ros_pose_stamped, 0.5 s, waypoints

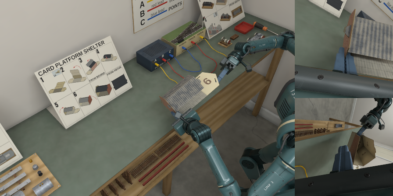R 429 -81 1009, 25 86 -44, -27 50 82, 0. L 539 169 970, 76 -54 -37, -43 -83 35, 1. Base. Camera 245 936 1894, 34 -61 -71, -88 -47 -2
right_pose: {position: {x: 0.4290, y: -0.0808, z: 1.0091}, orientation: {x: -0.055, y: 0.846, z: 0.498, w: 0.181}}
right_gripper: {position: 0.0000}
left_pose: {position: {x: 0.5394, y: 0.1691, z: 0.9699}, orientation: {x: 0.820, y: -0.099, z: 0.493, w: 0.272}}
left_gripper: {position: 0.0013}
base: {forward: 0.0000, left: 0.0000, turn_left: 0.000}

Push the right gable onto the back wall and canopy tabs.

right_pose: {position: {x: 0.4697, y: -0.0412, z: 1.0436}, orientation: {x: -0.052, y: 0.847, z: 0.497, w: 0.181}}
left_pose: {position: {x: 0.5395, y: 0.1701, z: 0.9699}, orientation: {x: 0.820, y: -0.099, z: 0.493, w: 0.273}}
left_gripper: {position: 0.0026}
base: {forward: -0.0001, left: -0.0005, turn_left: 0.000}
